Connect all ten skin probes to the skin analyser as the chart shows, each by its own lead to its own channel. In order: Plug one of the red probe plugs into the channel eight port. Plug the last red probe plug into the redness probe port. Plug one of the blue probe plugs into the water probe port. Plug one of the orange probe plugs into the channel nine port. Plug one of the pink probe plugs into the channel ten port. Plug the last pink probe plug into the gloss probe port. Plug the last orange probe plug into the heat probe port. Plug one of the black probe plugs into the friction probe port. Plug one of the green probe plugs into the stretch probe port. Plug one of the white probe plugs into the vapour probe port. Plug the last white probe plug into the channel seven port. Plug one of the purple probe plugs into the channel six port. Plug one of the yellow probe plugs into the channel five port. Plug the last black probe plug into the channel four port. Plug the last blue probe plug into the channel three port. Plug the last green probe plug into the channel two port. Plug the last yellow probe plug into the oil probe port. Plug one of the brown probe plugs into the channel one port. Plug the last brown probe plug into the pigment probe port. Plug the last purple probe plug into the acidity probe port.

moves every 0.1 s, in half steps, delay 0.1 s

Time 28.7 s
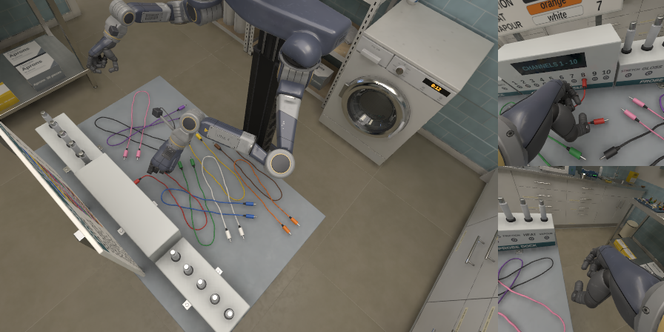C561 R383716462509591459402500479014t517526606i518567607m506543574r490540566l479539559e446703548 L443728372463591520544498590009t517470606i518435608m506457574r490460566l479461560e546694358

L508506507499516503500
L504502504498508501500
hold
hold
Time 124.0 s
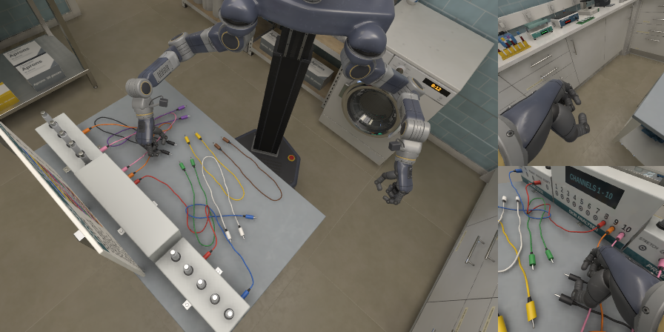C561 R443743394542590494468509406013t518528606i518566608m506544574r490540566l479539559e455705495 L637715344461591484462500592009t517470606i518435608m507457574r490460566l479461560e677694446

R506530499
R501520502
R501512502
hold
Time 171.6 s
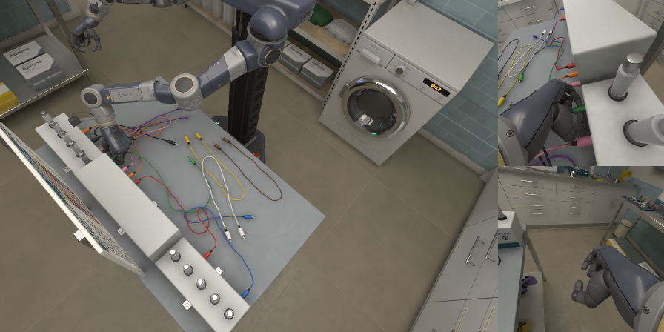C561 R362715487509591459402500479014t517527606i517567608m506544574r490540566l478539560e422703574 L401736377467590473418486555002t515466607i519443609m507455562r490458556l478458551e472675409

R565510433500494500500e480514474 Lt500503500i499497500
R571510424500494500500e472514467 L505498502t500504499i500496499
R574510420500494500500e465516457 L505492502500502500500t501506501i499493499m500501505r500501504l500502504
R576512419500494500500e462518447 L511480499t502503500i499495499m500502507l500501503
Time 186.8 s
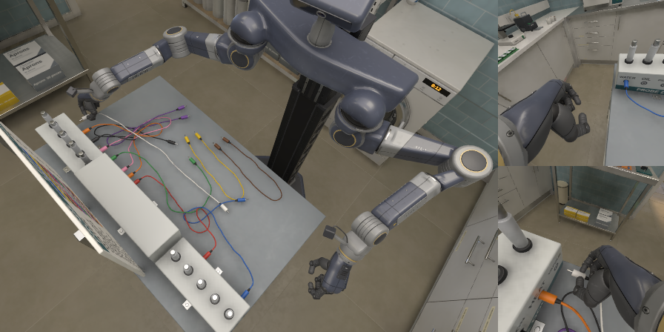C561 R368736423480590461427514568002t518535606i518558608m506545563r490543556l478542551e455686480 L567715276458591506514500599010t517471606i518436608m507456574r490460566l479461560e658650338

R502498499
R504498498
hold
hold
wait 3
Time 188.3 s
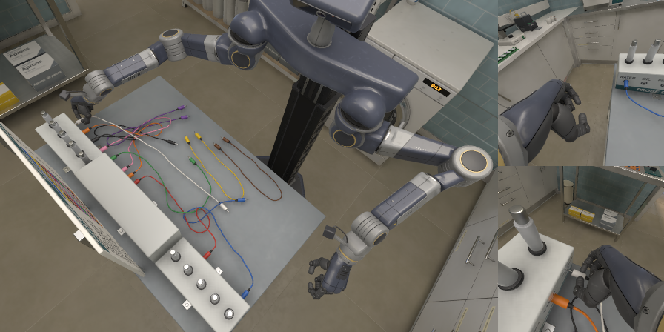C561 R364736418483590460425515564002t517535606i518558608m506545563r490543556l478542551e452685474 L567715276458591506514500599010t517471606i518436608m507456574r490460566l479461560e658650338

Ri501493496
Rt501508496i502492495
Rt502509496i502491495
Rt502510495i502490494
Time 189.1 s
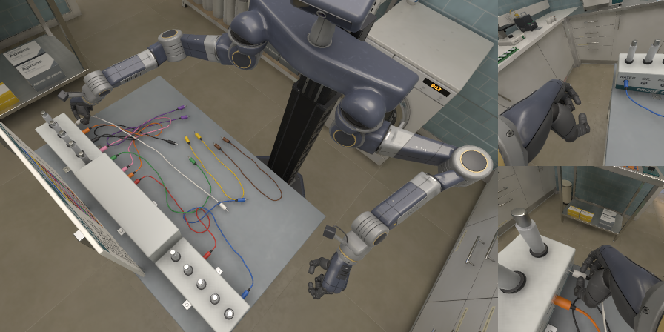C561 R363736417481590460427514567002t517535606i518558608m506545563r490543556l478542551e451685473 L567715276458591506514500599010t517471606i518436608m507456574r490460566l479461560e658650338

R493498490500514500500
R493498490500514500500
R491498491500512500500
R489498492500510500500
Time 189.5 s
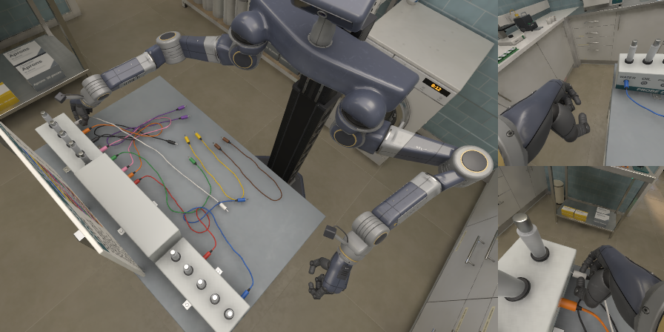C561 R362736416478590462433514573002t516535606i518558608m506545563r490543556l478542551e449685469 L567715276458591506514500599010t517471606i518436608m507456574r490460566l479461560e658650338

R488498490500508500500e490488480
R488498490498508501500
R487498488498506501500
R488498490500504500500
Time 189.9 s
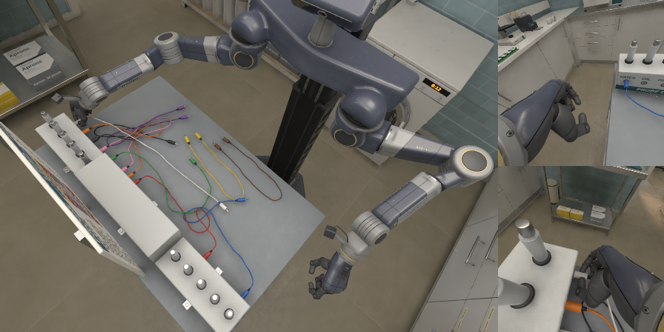C561 R361736415476590463438515577002t514535606i518558608m506545563r490543556l478542551e448684466 L567715276458591506514500599010t517471606i518436608m507456574r490460566l479461560e658650338

hold
hold
R494500496501494502500
R498500501501488502500
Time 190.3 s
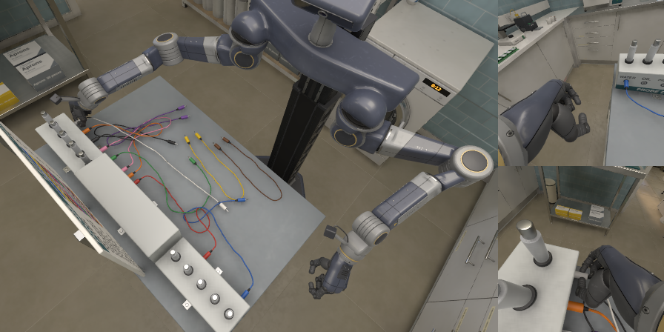C561 R361736415476590464438514577001t514535606i518558609m506545563r490543556l478542551e448683466 L567715276458591506514500599010t517471606i518436608m507456574r490460566l479461560e658650338

R500500504498484501500
R504500507498482501500
R504500507500488500500t507522487
hold
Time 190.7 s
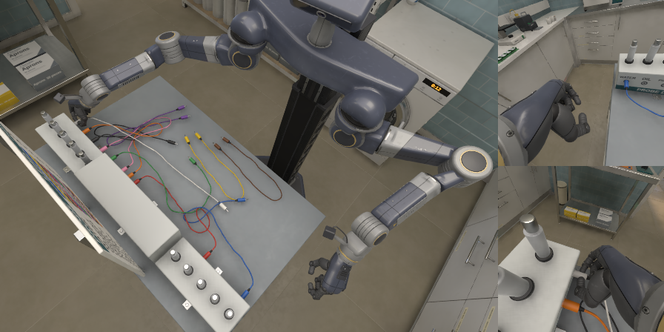C561 R362736415480590461429514569001t517535606i518557608m506545563r490543556l478542551e450684470 L567715276458591506514500599010t517471606i518436608m507456574r490460566l479461560e658650338

Rt505518490i504484489
R502500504500500500500t504513493i503488492m500500499r499501499l500501499
Rt503509496i502492495r500500499
Rt501503499i501497499l501500500
Rt499500500i500501500m500500501r500500501l500499501
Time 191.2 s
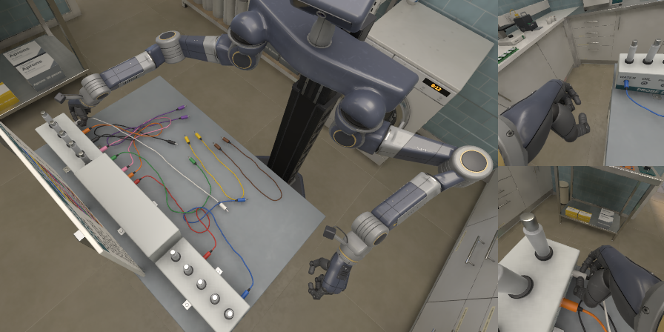C561 R362736415480590461428514568002t518534607i519557609m506545562r490543555l478542550e450684470 L567715276458591506514500599010t517471606i518436608m507456574r490460566l479461560e659650338

Rt499498500i499502500m500500501
Rt499497500i499503500
Rt499496500i499504500
Rt499495500i499506500m500499505r500498504l501498502
Rt500495500i500504499m500498507r500497506l501499503
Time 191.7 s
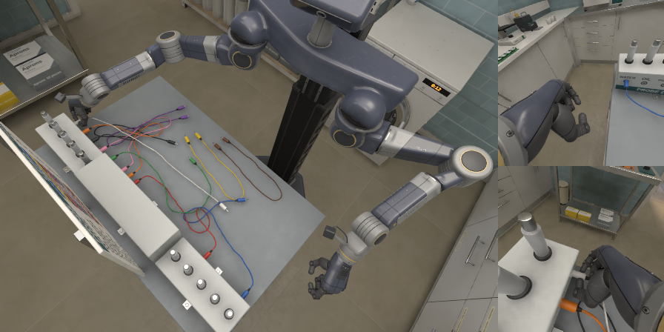C561 R362736416480590461429514569007t517531607i518561609m506545563r490544556l477541551e450685471 L567715276458591506514500599010t517471606i518436608m507456574r490460566l479461560e658650338

Rt501499500m500498507r500499504l501498506
Rt501502500m500500506r500498504
Rm500500505r500498503l500500502
Rr500498503l501500502
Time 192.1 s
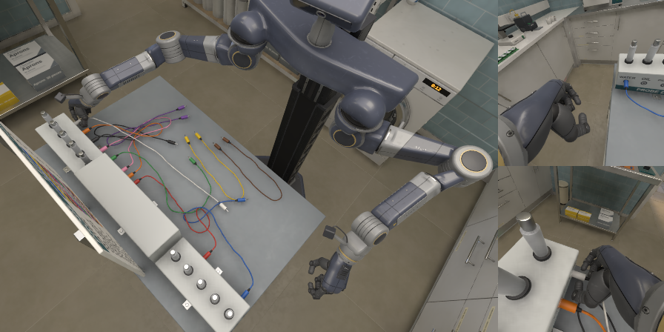C561 R362736416480590461429514569011t517528607i518564608m506543571r490541562l478539557e450685471 L567715276458591506514500599010t517471606i518436608m507456574r490460566l479461560e658650338

Rr500500502
R503496501
R503492501r500501501l500500501
R504482504500498500500r500501501l500500501
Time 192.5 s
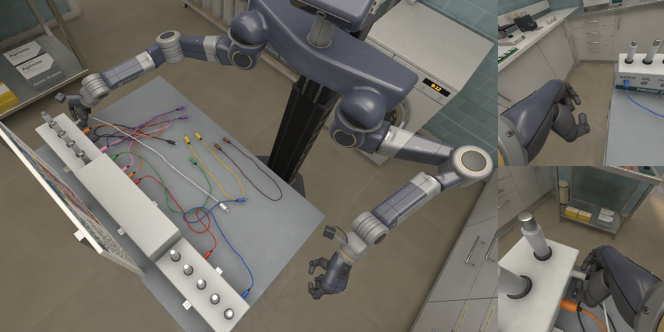C561 R362736416480590461428514568009t518530607i518565608m506543574r490540565l479539559e450684471 L567715276458591506514500599010t517471606i518436608m507456574r490460566l479461560e658650338

R508472503500496500500
R525468492500490500500e503486519
R545470482501484502500e510492529
R568478466501474502500e515498533
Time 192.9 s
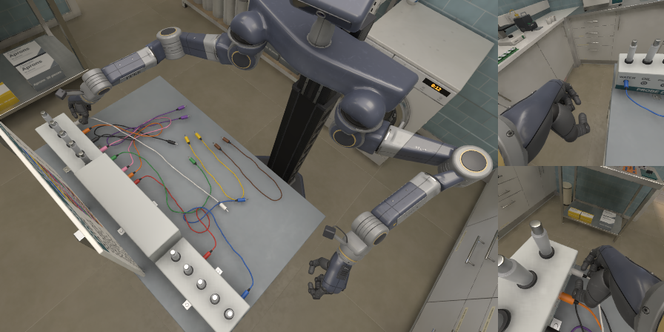C561 R367729414483590460424513563009t518530607i518565608m506543574r490540566l479539559e451682475 L567715276458591506514500599010t517471606i518436608m507456574r490460566l479461560e659650338

R586486452501466502500
R592492447501464502500
R592496447501464502500e515510521
R588498449501464502500e513506516
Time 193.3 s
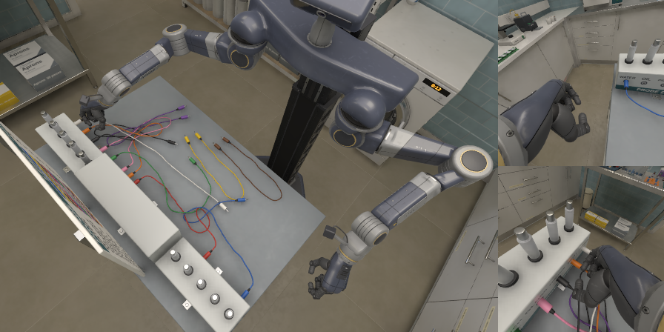C561 R387728402492590458410511541009t518530607i518565608m506543574r490540566l479539559e455684481 L567715276458591506514500599010t517471606i518436608m507456574r490460566l479461560e658650338

R586500449501466502500e510506511
R586500449501466502500e506504508
R590500448499464503500e504506504
R588498449499464503500e503506501
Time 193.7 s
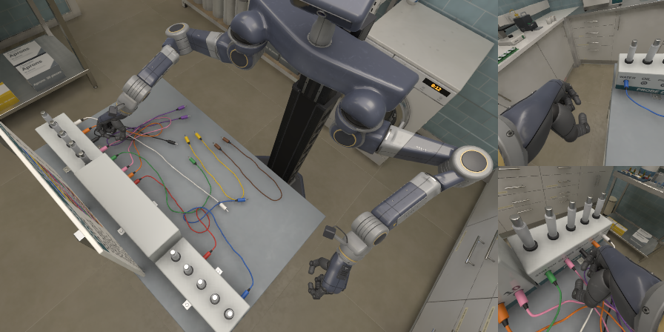C561 R404728392500590457402509520009t518530607i518565608m506543574r490540566l479539559e457685483 L567715276458591506514500599010t517471606i518436608m507456574r490460566l479461560e658650338

R585498450499466503500e500506496
R586500449501466502500e495506487
R590500448501464502500e493504486
R594498446499464503500e490502480
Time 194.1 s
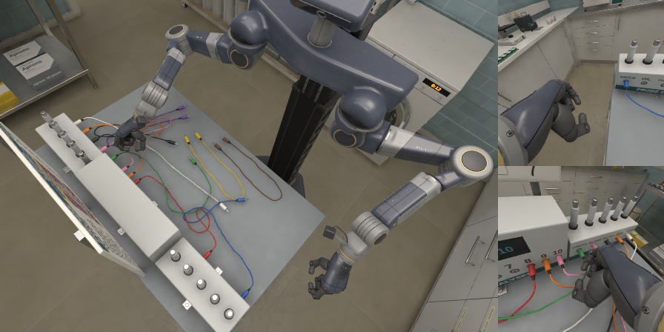C561 R426728379510591459401506490009t518530607i518565608m506543574r490540566l479539559e456687482 L567715276458591506514500599010t517471606i518436608m507456574r490460566l479461560e658650338

R594498446497464504500e488504472
R588500449498464501500e486504473
R585500450498466501500e485502465
R586498449497466504500e484502459
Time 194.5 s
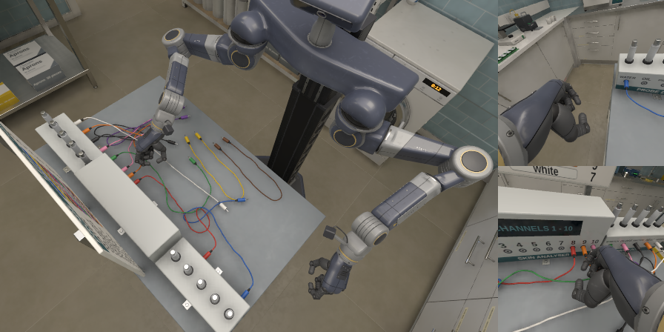C561 R443728369518591462406505467009t518530607i518565608m506543574r490540566l479539559e454687477 L567715276458591506514500599010t517471606i518436608m507456574r490460566l479461560e658650338

R590500448497464504500e483504453
R594502446498464501500e482504446
R591504445498464501500e484506441
R585506450496466502500e488506441
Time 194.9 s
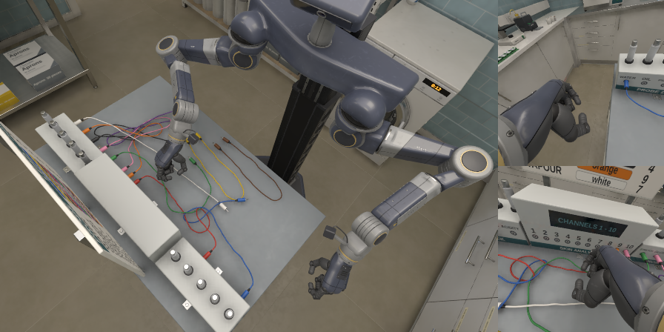C561 R466728356527591467420502440009t518530607i518565608m506543574r490540566l479539559e449688464 L567715276458591506514500599010t517471606i518436608m507456574r490460566l479461560e658650338

R573510458496472502500e491504446
R554508470498480501500e494506458
R535504480498486501500
R516500492
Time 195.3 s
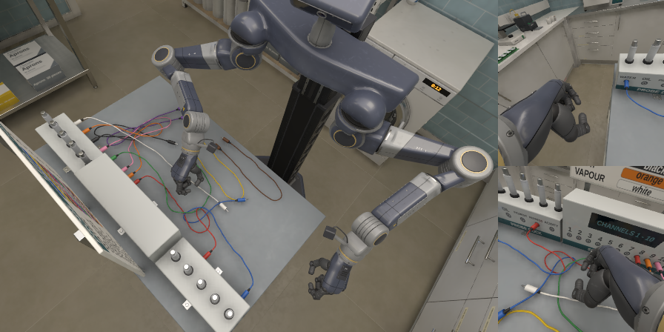C561 R478730348531591471431500428009t518530607i518565608m506543574r490540566l479539559e448690455 L567715276458591506514500599010t517471606i518436608m507456574r490460566l479461560e658650338

R504500500
hold
hold
hold
hold
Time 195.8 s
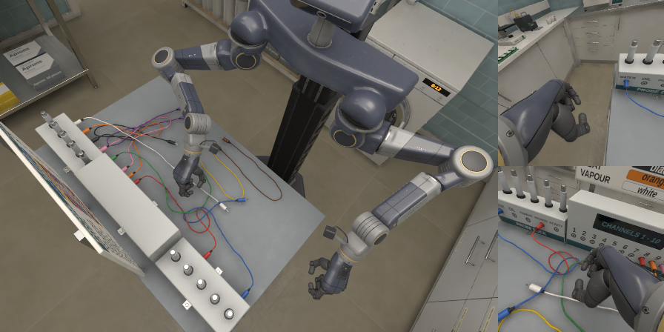C561 R479730348531590471431500427009t518530607i518565608m506543574r490540566l479539559e448690454 L567715276458591506514500599010t517471606i518436608m507456574r490460566l479461560e658650338

hold
R500500504
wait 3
B497503500
B488512500
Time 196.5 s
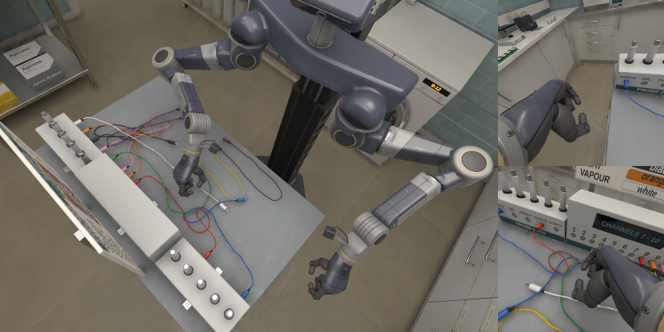C561 R479730348531590471431500427009t518530607i518565608m506543574r490540566l479539559e448690455 L567715276458591506514500599010t517471606i518436608m507456574r490460566l479461560e658650338

B478523501
B471529501
B471529501
B478522501
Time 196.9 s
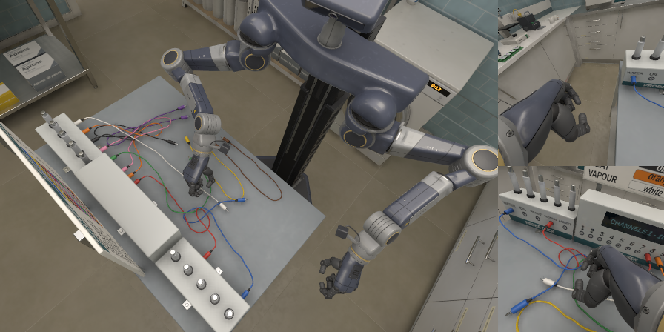C561 R493730349531590471432500427009t518530607i518565608m506543574r490540566l479539559e464690455 L582715277458591506514500599010t517471606i518436608m507456574r490460566l479461560e675650339

B490511500
hold
hold
hold
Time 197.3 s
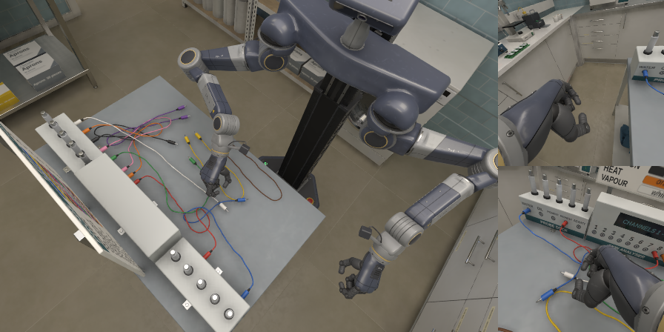C561 R500730348531591471431500427009t518530607i518565608m506543574r490540566l479539559e469690455 L588715277458590506514500599010t517471606i518436608m507456574r490460566l479461560e679650338

hold
hold
hold
R498500501
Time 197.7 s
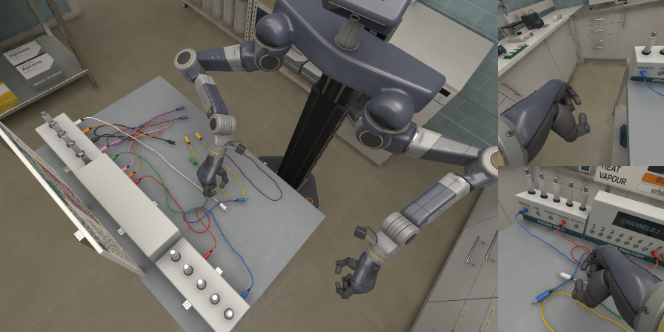C561 R499730348531590471432500427009t518530607i518565608m506543574r490540566l479539559e468690455 L587715277458591506514500599010t517471606i518436608m507456574r490460566l479461560e679650339

hold
hold
R503508496
R508520489
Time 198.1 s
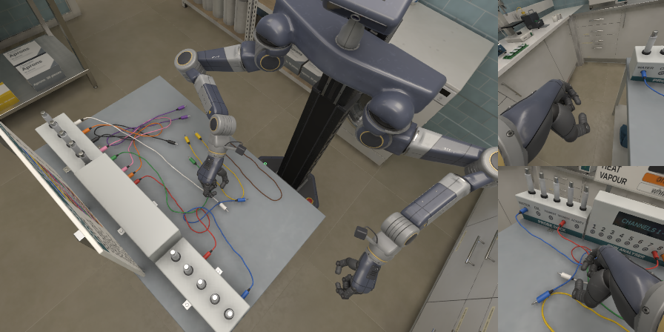C561 R499731348531590471431500427009t518530607i518565608m506543574r490540566l479539559e468691454 L587715276458591506514500599010t517471606i518436608m507456574r490460566l479461560e679650339

R512536478
R511546470
R511550470500502500500e512526467
R510550475
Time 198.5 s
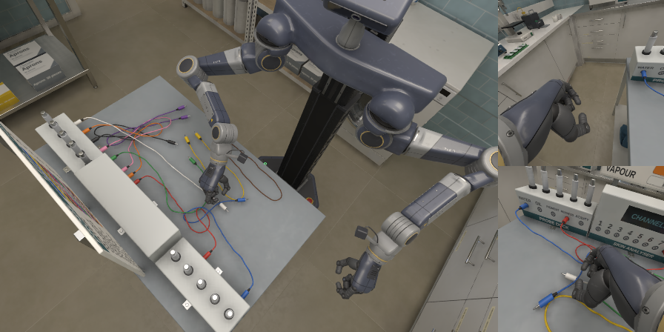C561 R501739342531590471431500427009t518530607i518565608m506543574r490540566l479539559e471696448 L587715276458591506514500599010t517471606i518436608m507456574r490460566l479461560e679650339

R506542486
R504532496
R501520502
R499512503
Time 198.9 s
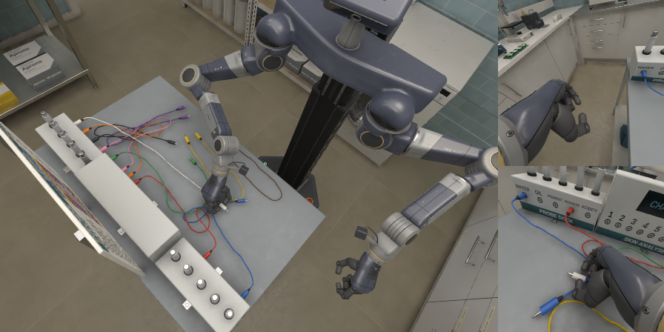C561 R502747339531591471431500428009t517530607i518565608m506543574r490540566l479539559e473700446 L587715276458591506514500599010t517471606i518436608m507456574r490460566l479461560e679650339

R499508503t500499500
Rm500501501
hold
hold
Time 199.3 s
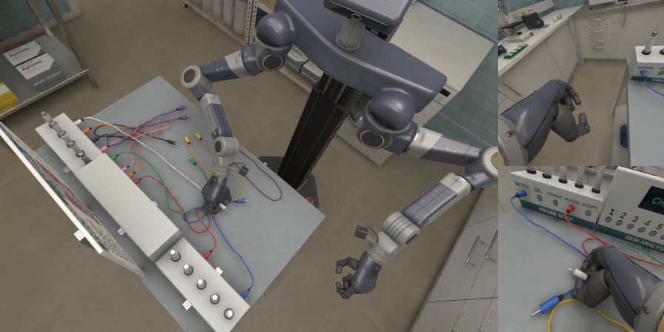C561 R502748339531590470431500428009t518530606i518565608m506543573r490540566l479539559e473701447 L587715277458591506514500599010t517471606i518436608m507456574r490460566l479461560e679650339

hold
Rt499498501m499501502
hold
R499500503t499498502
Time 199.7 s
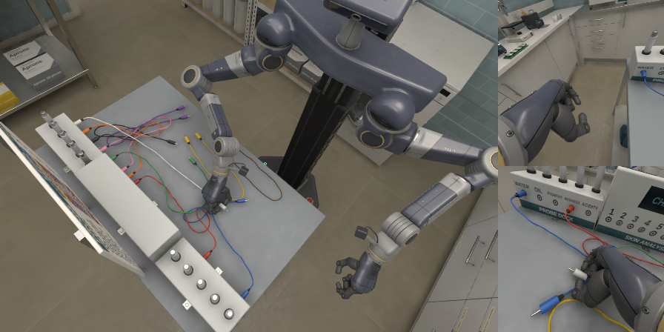C561 R502748339531590471431500428009t518530605i518565608m506543574r490540566l479539559e473701447 L587715276458591506514500599010t517471606i518436608m507456574r490460566l479461560e679650339

R499496503
R499496503t499498502
R501496502
hold
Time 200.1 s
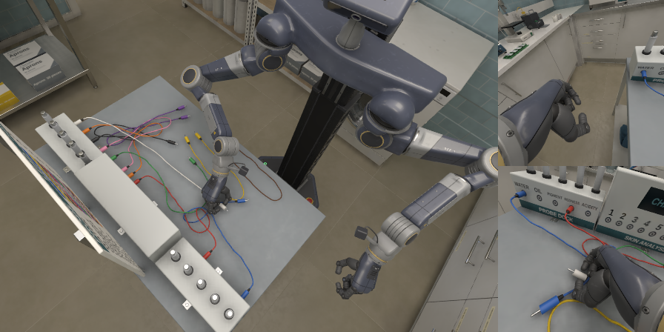C561 R502748339531591471431500428010t517529607i518565608m506544575r490540566l479539559e473701446 L587715276458591506514500599010t517471606i518436608m507456574r490460566l479461560e679650339

hold
Rm501500501
hold
Rm501500500
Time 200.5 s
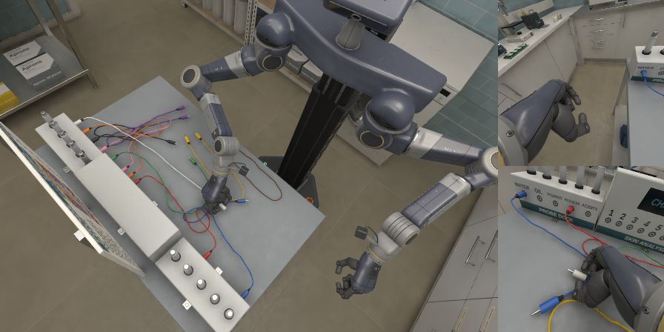C561 R502748339531591471431500428011t517529607i518565608m506544575r490540566l479539559e473701446 L587715276458591506514500599010t517471606i518436608m507456574r490460566l479461560e679650339

Rt500505499i500495500m500500499
hold
Ri500495500
Ri501495500
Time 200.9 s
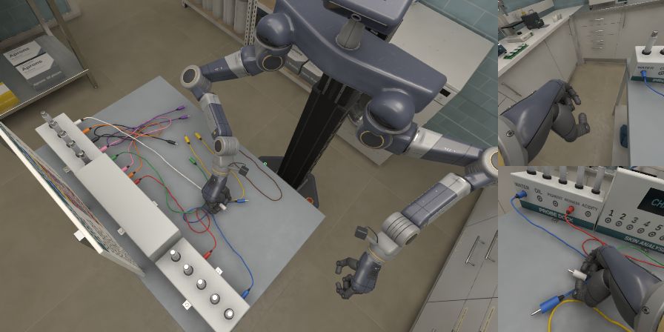C561 R502748339531590471431500428006t517531607i518561608m507544574r490540566l479539559e473701446 L587715276458591506514500599010t517471606i518436608m507456574r490460566l479461560e679650339

Rt501502500i501495500
Rt500498500i500499500
Rt501504497i501495497m500500499r500500499l500500499
Rt501510495i502490494m500500497r500500497l500500497
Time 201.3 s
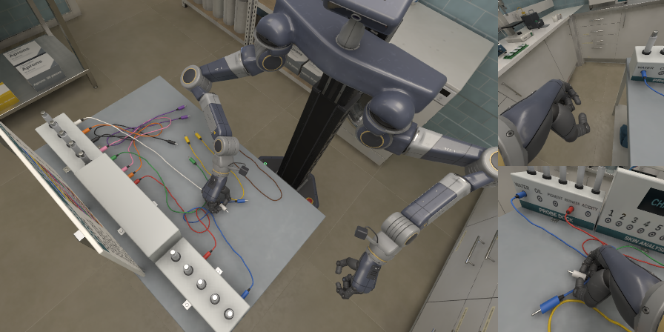C561 R502748339531590471431500428004t517532607i518558608m506544574r490540566l479539559e473701446 L587715276458591506514500599010t517471606i518436608m507456574r490460566l479461560e679650339

Rt501513494i502488493l501500497
Ri502488493m500500497r500500497
R499496503m500500497r500500497l501501498
R499492503t501509496i502491495m500500497l501500498
